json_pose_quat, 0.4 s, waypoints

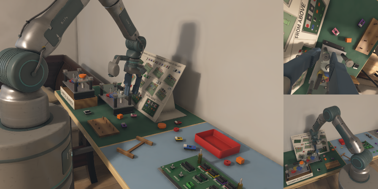R 392 411 902, -13 -7 -99, -85 -50 15, 30. Base. Camera 326 -850 1363, 10 93 -35, 99 -9 5
{"arm": {"position": [0.392, 0.411, 0.902], "rotation": [0.062, 0.865, -0.497, -0.038], "gripper": 0.030}, "base": [0.000, 0.000, 0.000]}

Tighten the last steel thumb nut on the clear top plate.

{"arm": {"position": [0.403, 0.404, 0.902], "rotation": [0.074, 0.995, -0.071, -0.006]}}
